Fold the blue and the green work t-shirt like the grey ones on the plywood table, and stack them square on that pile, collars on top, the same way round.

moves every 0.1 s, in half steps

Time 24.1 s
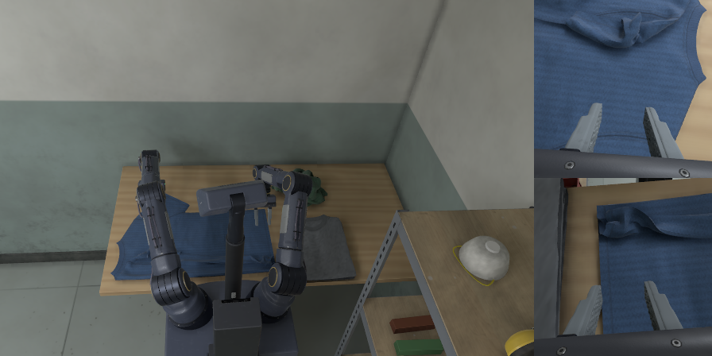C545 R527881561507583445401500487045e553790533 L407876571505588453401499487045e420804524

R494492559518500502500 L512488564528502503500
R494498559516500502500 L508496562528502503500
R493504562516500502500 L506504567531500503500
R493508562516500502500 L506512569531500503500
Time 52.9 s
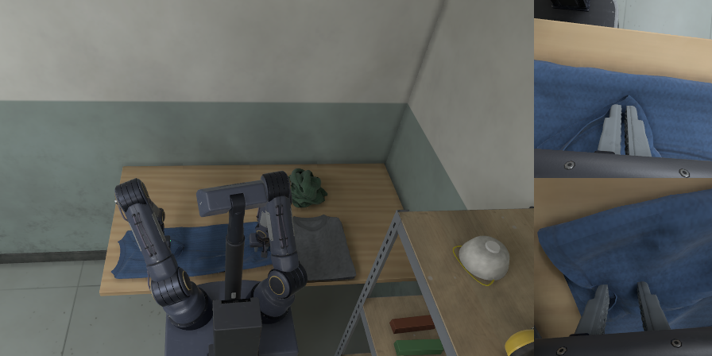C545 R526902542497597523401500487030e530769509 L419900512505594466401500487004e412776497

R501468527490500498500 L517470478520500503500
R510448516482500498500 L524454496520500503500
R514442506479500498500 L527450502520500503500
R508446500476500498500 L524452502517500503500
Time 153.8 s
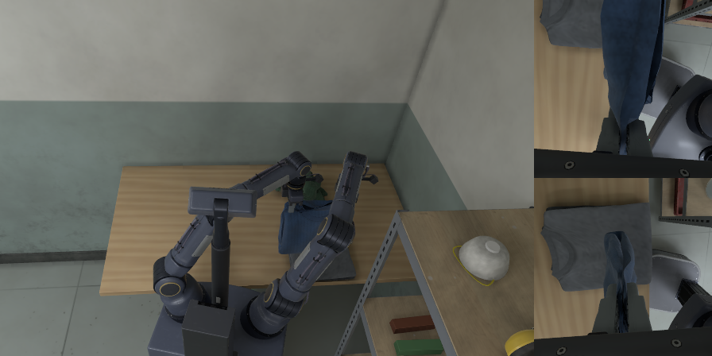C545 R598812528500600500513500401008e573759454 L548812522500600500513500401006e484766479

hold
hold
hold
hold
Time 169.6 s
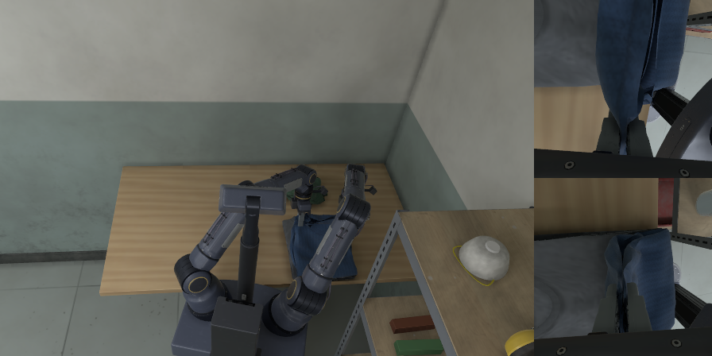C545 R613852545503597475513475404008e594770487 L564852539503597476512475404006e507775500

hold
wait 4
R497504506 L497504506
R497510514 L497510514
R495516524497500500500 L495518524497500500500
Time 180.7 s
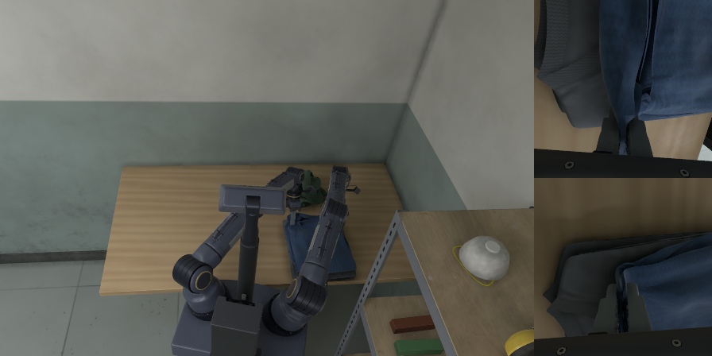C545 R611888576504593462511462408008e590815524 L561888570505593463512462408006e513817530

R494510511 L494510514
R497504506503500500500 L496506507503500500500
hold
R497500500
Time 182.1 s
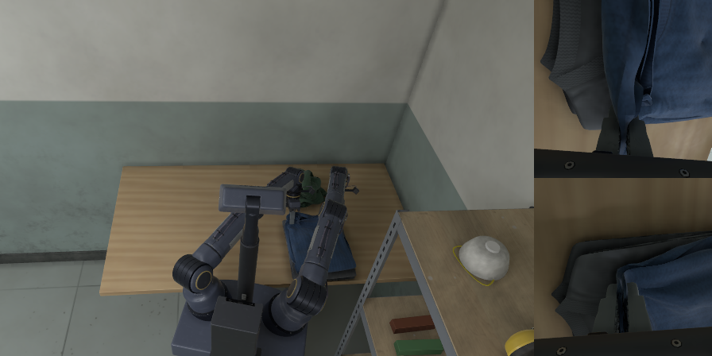C545 R610889578504593464512464407008e589817525 L561889572504593465512464407006e513819530

hold
hold
R497500497501500499500
hold
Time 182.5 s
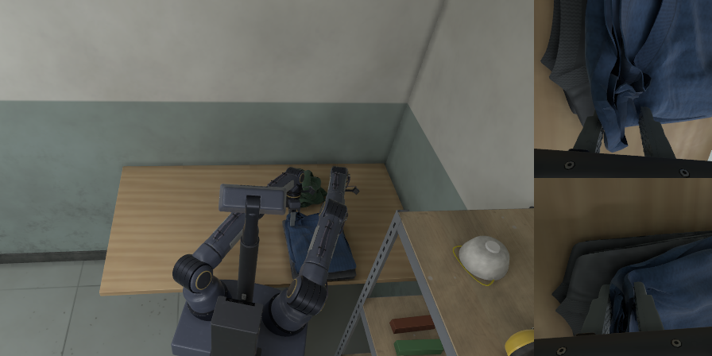C545 R610890578504593465512465407030e590816524 L560890572504594465512465407034e513819530

hold
hold
hold
L496498499501500499500
R496498504504500501500 L496498504504500499500
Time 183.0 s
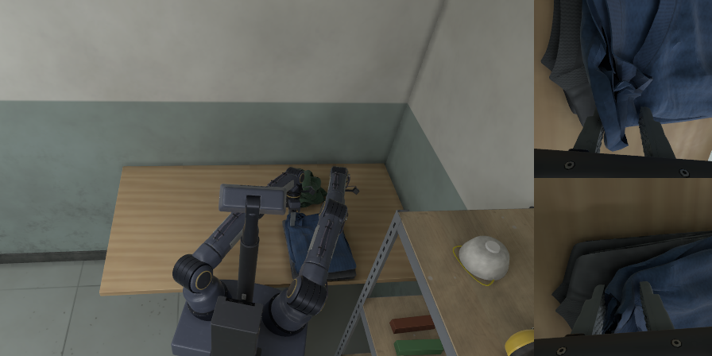C545 R610890578504594465512465407035e590816524 L561890572504594465512465407034e513818530

R496498513510500502500 L496498510508500500500
R495498518516500502500 L495498518516500502500
R495500524518500502500 L494500525518500502500
R494500531521500502500 L493500530521500502500
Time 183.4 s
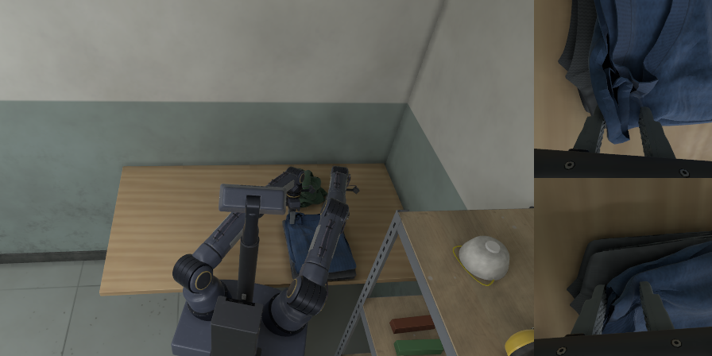C545 R610890582503597474512474404035e591813523 L560890576503597474512474404034e513816529

R492502535524500502500 L492502535524500502500
R492498538527500502500 L492500538525500503500
R492498541528500503500 L492502541525500503500
R492500544525500503500 L492502544525500503500
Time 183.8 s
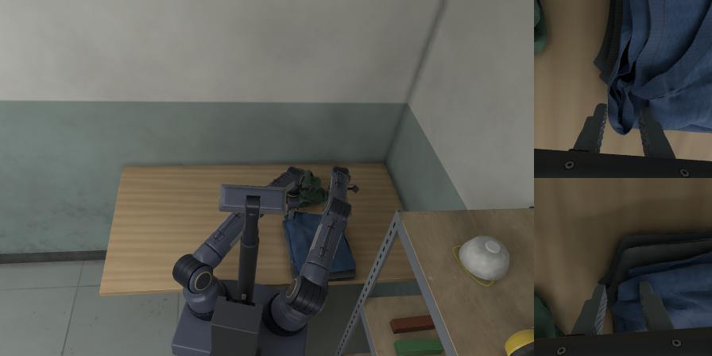C545 R609890591501600493512493401035e592809521 L559890585501600492513492401034e514813527

R492502547525500503500 L491502545525500503500
R492502544525500503500 L492500544525500503500
R494496537525500503500 L492496538525500503500
R495480524521500502500 L494480523521500502500
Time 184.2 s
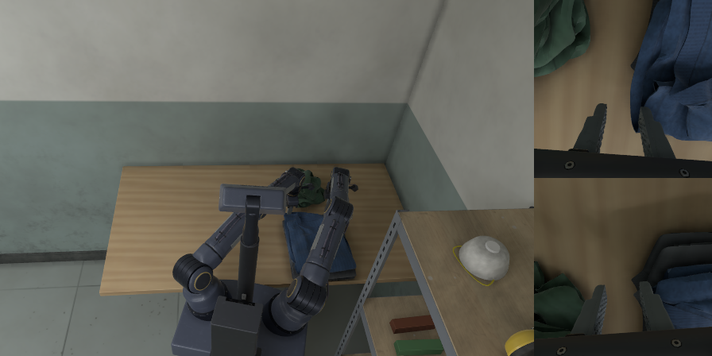C545 R607891600498599511512511401035e593809520 L558891594498599510513510401034e516812525

R496462513517500503500 L494464511518500502500
R496454504511500500500 L497454506513500502500
R497458500507500499500 L496460501507500502500
R497468500 L497468500
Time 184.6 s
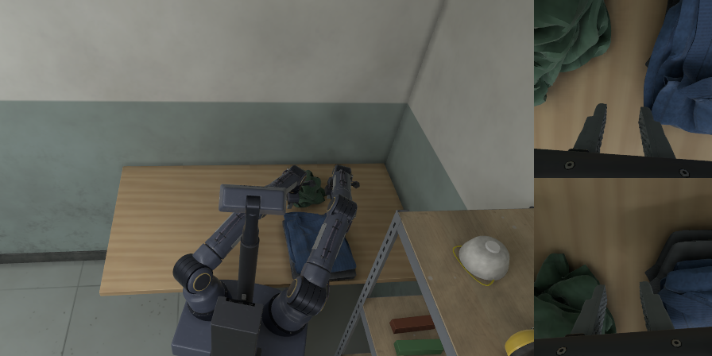C545 R607883602498598520512520403035e594802517 L557883596497598519512520403034e517805521

R499476499501500501500 L499474499
R499484499
L497494497
R497498497
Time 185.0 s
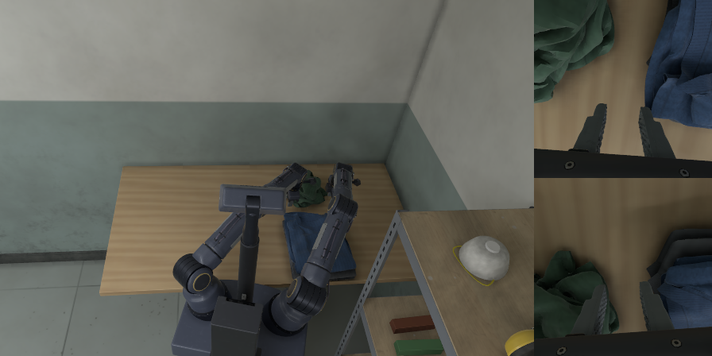C545 R607880603497598520512520403035e595801516 L557880596497598520512520403034e516804521

hold
R497498497500500500525 L497498497501500499525
R500494497 L494492497500506500500
R503490497499504499500 L492486497501514501500
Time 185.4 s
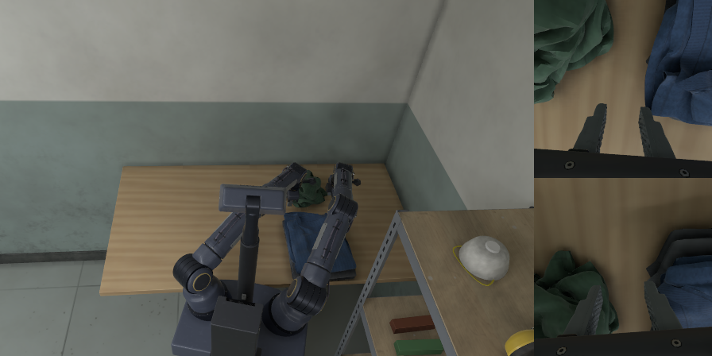C545 R607879602497598520512520403052e595800516 L557879596498598520509520402040e516803521

R506484497499506499500 L489480497500520503500
R504482496499508499500 L489476497500526503500
R507478496497508500500 L486474497499532504500
R509478497497508500500 L484472498500534506500
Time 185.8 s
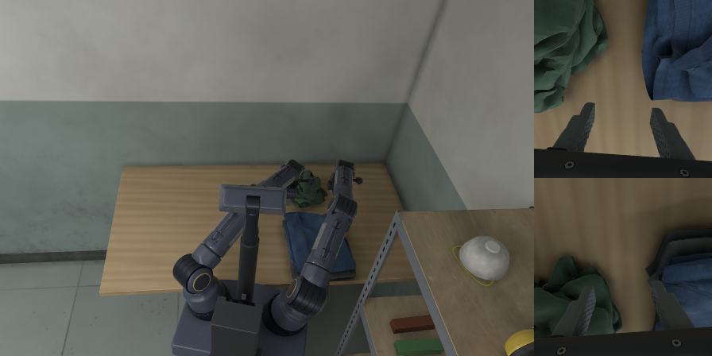C545 R609876602499598519507519402060e594800516 L555875596499598520492520402059e513799520

R510478496497510500500 L482472498500536506500
R509478494497510500500 L482474498501534504500
R509478494497510500500 L483476500501534504500
R510478496499510499500 L483478500500536506500
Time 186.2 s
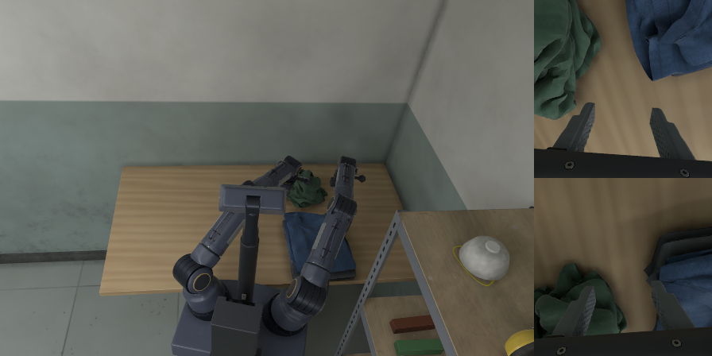C545 R612871602500599516499516401060e594800516 L552869596501598521463520409059e510794520

R511480497499510499500 L483480500500536508500
R510478496499510499500 L483482500501534507500
R510480496499510501500 L486484500500536506500
R510480496499510501500 L484486501500536506500
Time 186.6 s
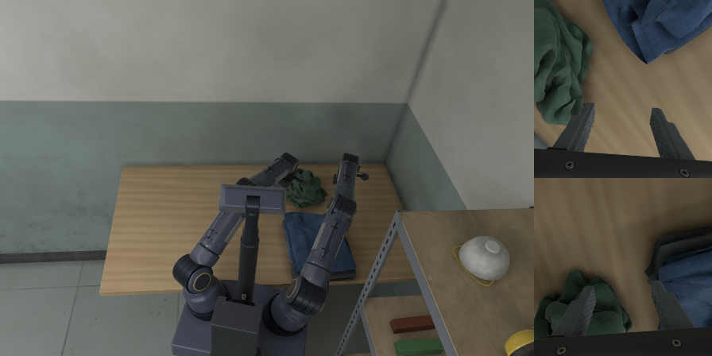C545 R615867601501599515491515402060e594800516 L549866597501598521439517422059e506791520

R511484497499510499500 L486492503501534507500
R511482497499510499500 L486494503501534507500
R510482496500510500500 L484496501501534507500
R510484496500510500500 L484498504503534506500
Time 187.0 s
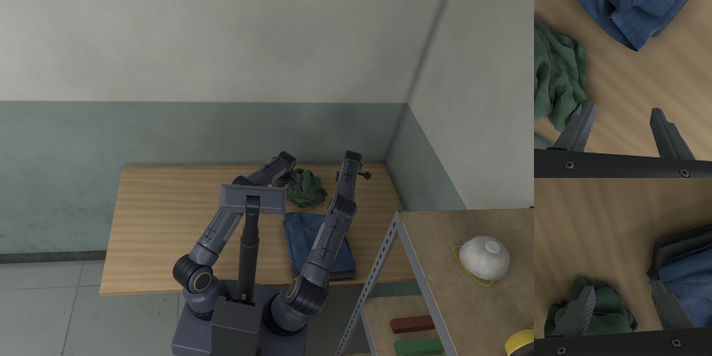C545 R617864601502599515484515402060e594802517 L546865597501598521421514441059e503789521

R511484495500510500500 L486498505504536507500
R513486496500510500500 L486498508506536506500
R513486496501510499500 L484500510506534506500
R513484496501510499500 L484500513506534506500
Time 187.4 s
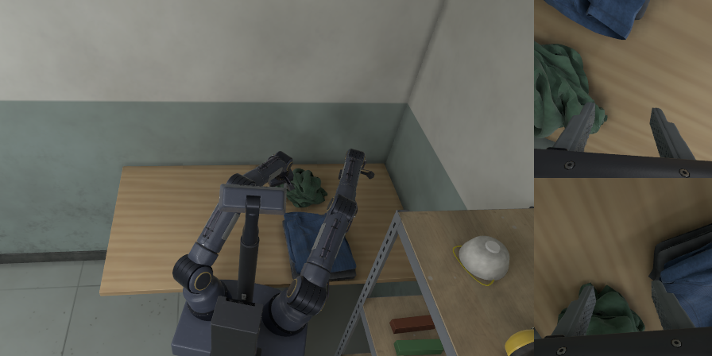C545 R621861601504599515477515404060e594802517 L543865600503597524407512464059e500787522

R510484496500510500500 L486502511508534506500
R510488496500510500500 L486502514508534506500
R511488495500508500500 L484504515508534506500
R513486496500510500500 L484504518510534504500
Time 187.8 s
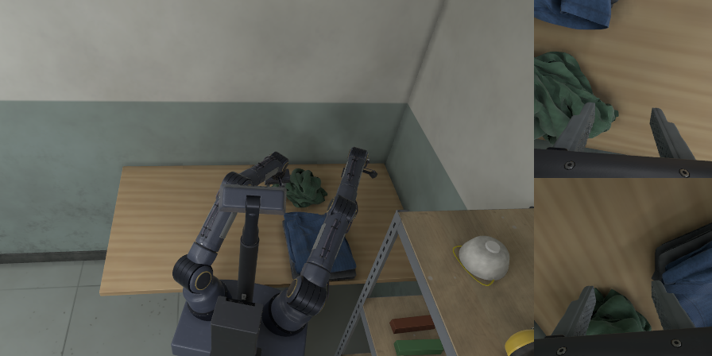C545 R624859601504599514470515406060e595804518 L540866603506595529401509490059e497787523

R511486497500510500500 L487504518510534504500
R511488497500510500500 L486506520511534506500
R513490496500510500500 L486510520511532506500
R513490493500510500500 L487512518510534504500
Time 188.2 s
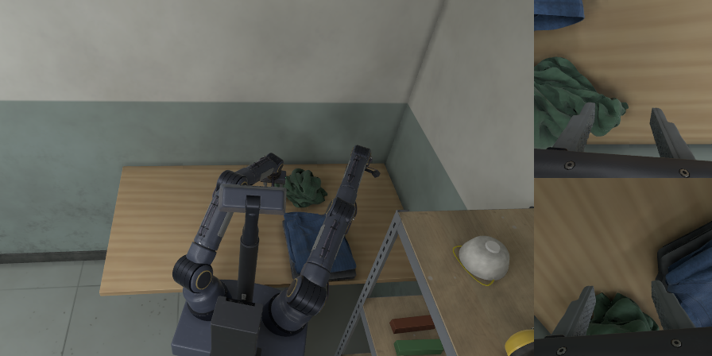C545 R627856601505599514463515408060e595809520 L538868608510593535401505515059e493786525

R511490495501508499500 L487512518510530504500
R509492494501508499500e500532511 L487510518510528504500
R504494493 L491510514507522502500
R502496493500504500500 L493508510504516501500
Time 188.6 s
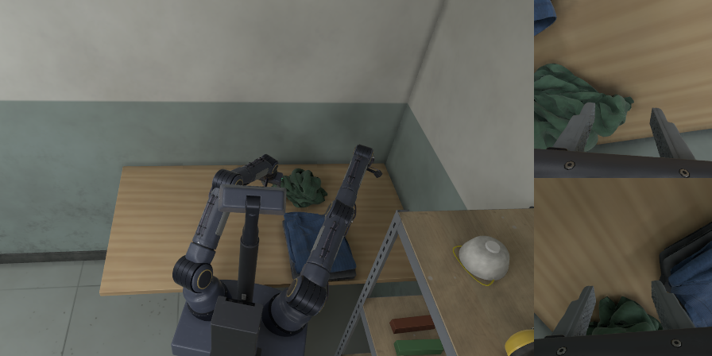C545 R629855600506599514459515410060e595814521 L536871612515591538406501534059e489788527

L496502504504508501500
R499498493
hold
hold
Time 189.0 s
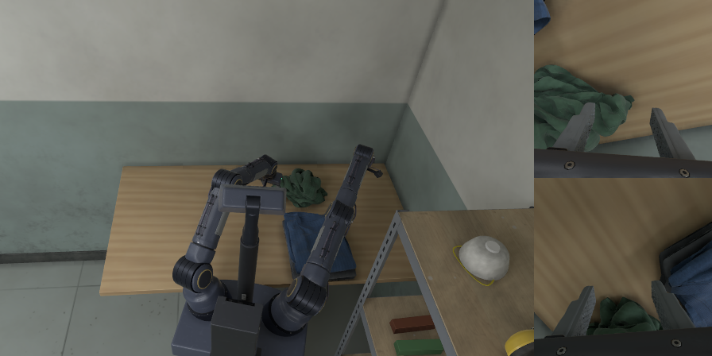C545 R629855600506599514458515411060e595815522 L536871612515591539407500536059e488788528

L500504508503502497495
L504510518507506496500
L507520530511508495500
L511524537514510495500
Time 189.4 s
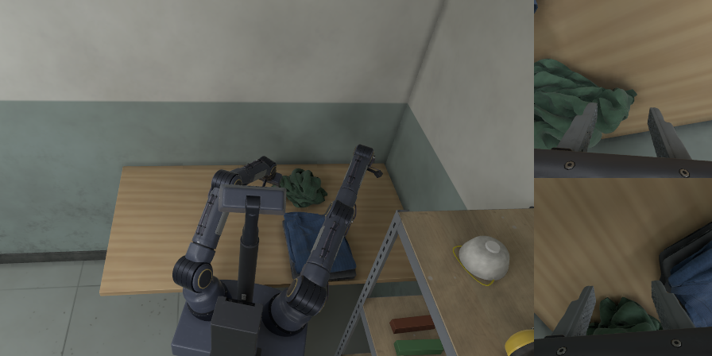C545 R629855600506599514458515411060e595814522 L537874617519588543408500540054e488790530

L514528540516510493500
L514534543514508492500
L515536541510506493500
L514540540506504497500
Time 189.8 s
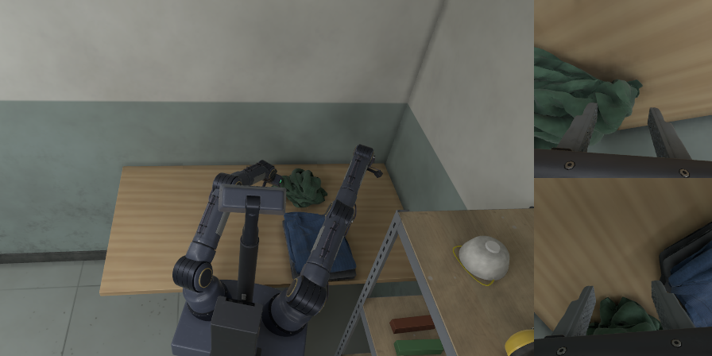C545 R629855600506599514458515411060e595814521 L541882626526583549411501545054e488799535

L515542536504502499500
L515544533
L514542528
L510540524
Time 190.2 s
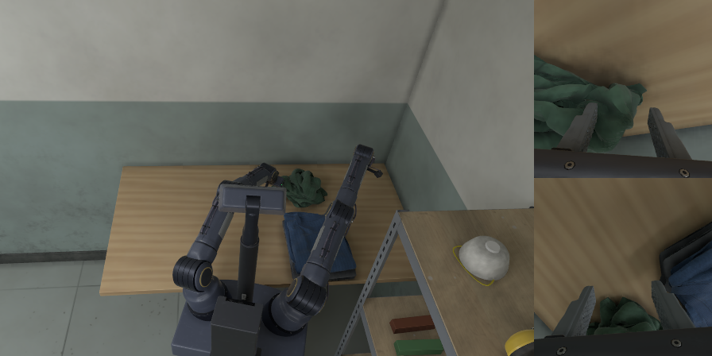C545 R629855600506599514458515411060e595814521 L544891634526583550411500546054e491813540

L507532516
L507524510
L501512504
hold
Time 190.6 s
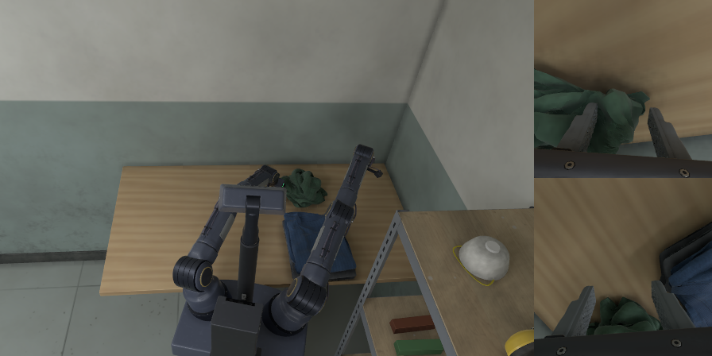C545 R629855600506599514458515411060e595814521 L545896636526583550411500546054e493822541

hold
hold
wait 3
L499498499500500500460
L499498499500500500460
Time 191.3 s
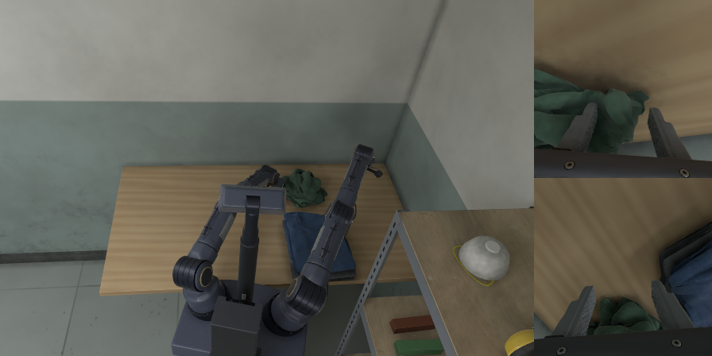C545 R629855600506599514458515411060e595814521 L545896636526583550411500546054e493822541

L499498496500500500460
hold
L497496497500500500460
hold
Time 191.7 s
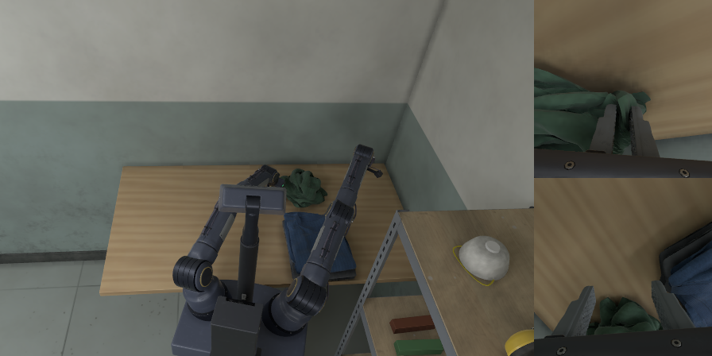C545 R629855600506599514458515411060e595814521 L545896636526583550411500546015e493822541

hold
L499500499
hold
hold
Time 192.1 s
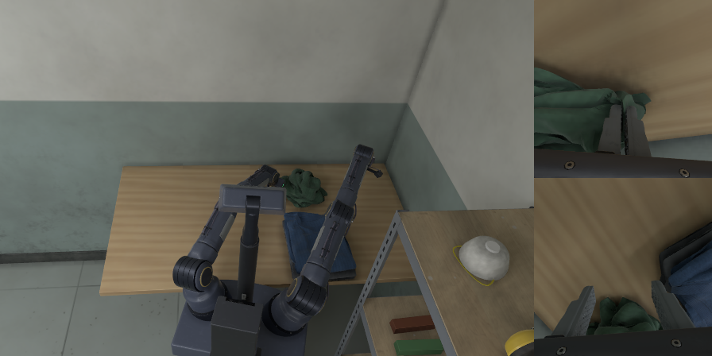C545 R629855600506599514458515411060e595814521 L545896636526583550411500546004e494822542

hold
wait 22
L494482494501500499500
L490462490504500499500
L487442487506498497500
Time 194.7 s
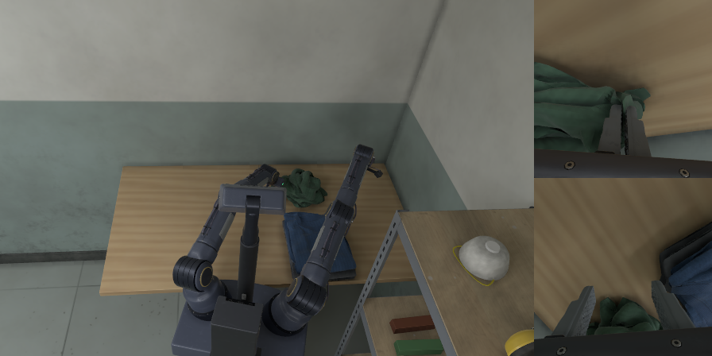C545 R629855600506599514458515410060e595814521 L545893635526582551411500546004e492817541

L485432484507498496500
L480422483509498494500
L476414481510498496500
L473414484510496496500
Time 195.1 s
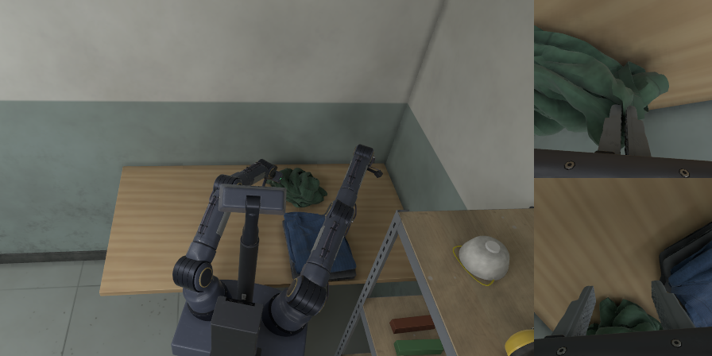C545 R629855600506599514458515411060e595814521 L541877632528578556410500544004e488801536

L472412485510496496500
L468416484510496496500
L466416485511496495500
L463414485511496495500
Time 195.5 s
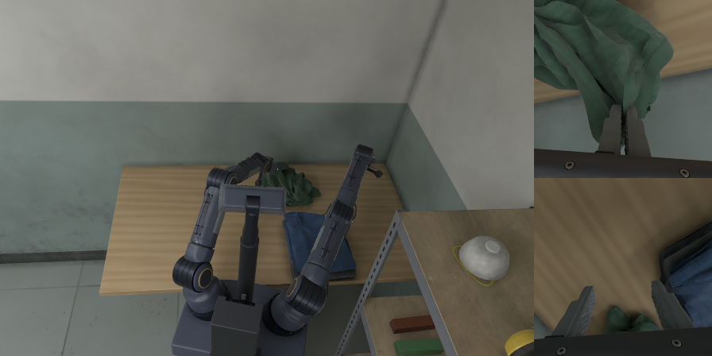C545 R629855600506599514458515410060e595814521 L535859629529572563409500542004e482786528

L461416485511496495500
L461416485511494495500
L461420485510494496500
L458418485513494496500
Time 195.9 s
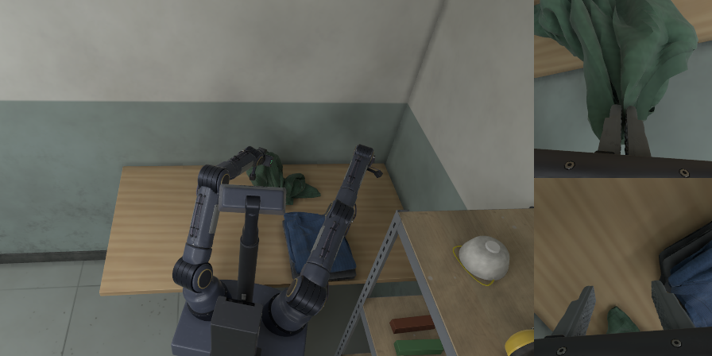C545 R629855600506599514458515410060e595814521 L527841627529566570408500538004e476775520

L458418485513494496500
L456420484511494495500
L458418482511494495500
L456418481513494496500
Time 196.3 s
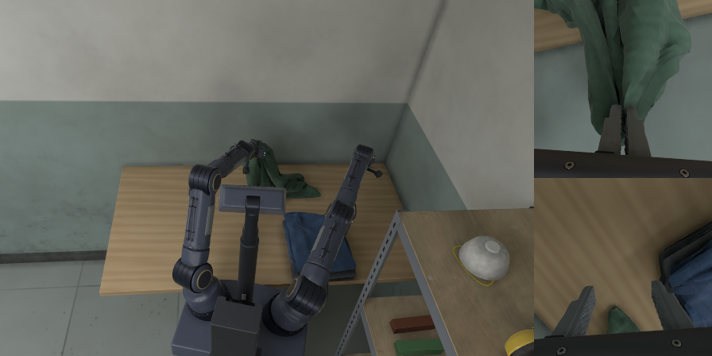C545 R629855600506599514458515410060e595814521 L518824624528558576406500534004e470767510

L458418480513494496500
L456420478511494497500
L455420477511494497500
L454422475511494495500
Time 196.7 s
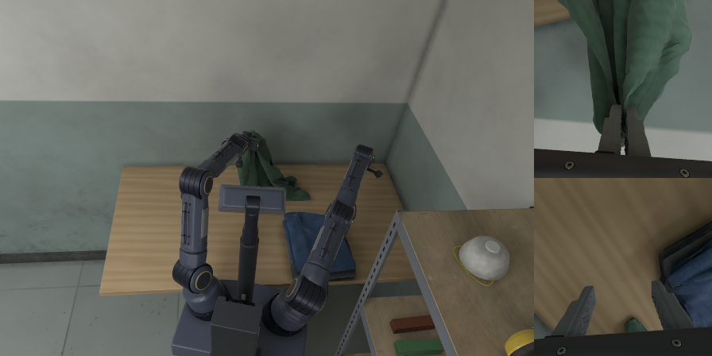C545 R629855600506599514458515411060e595814521 L509808619526551582405500531004e463761500

L454420475513492496500
L454422475513492496500
L455422474513494496500
L455428474511494497500
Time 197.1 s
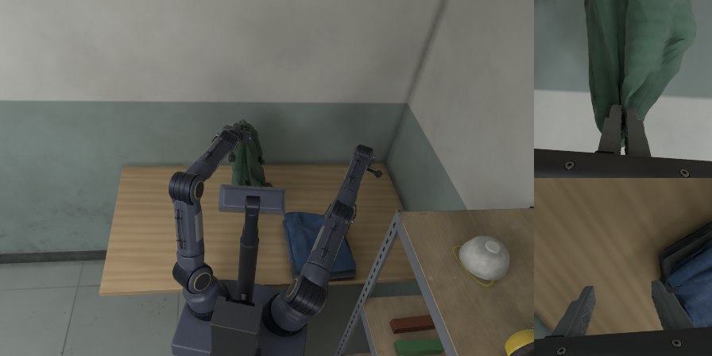C545 R629855600506599514458515411060e595814521 L500793615524543587404500526004e457757490

L461438477509494497500
L468450481509494497500
L475462486507496499500
L487478490
